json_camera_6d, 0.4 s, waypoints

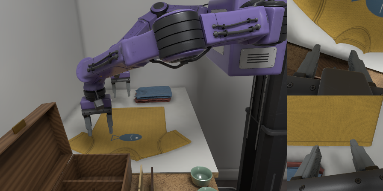R -111 -6 1107, 6 93 36, -99 11 -12, 60. L -149 120 745, 6 93 36, 99 -10 11, 60. Base. Camera 1289, -5 -93 -36
{"right": {"position": [-0.111, -0.006, 1.107], "rotation": [0.146, 0.351, -0.925, -0.988, 0.106, -0.116], "gripper": 0.060}, "left": {"position": [-0.149, 0.120, 0.745], "rotation": [-0.142, -0.349, 0.926, 0.988, -0.103, 0.113], "gripper": 0.060}, "base": [0.000, 0.000, 0.000]}

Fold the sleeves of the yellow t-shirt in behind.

{"right": {"position": [-0.145, 0.027, 1.146], "rotation": [-0.043, 0.367, -0.929, -0.998, 0.033, 0.059], "gripper": 0.060}, "left": {"position": [-0.162, 0.168, 0.788], "rotation": [0.046, -0.363, 0.931, 0.998, -0.031, -0.061], "gripper": 0.060}, "base": [0.000, 0.000, 0.000]}
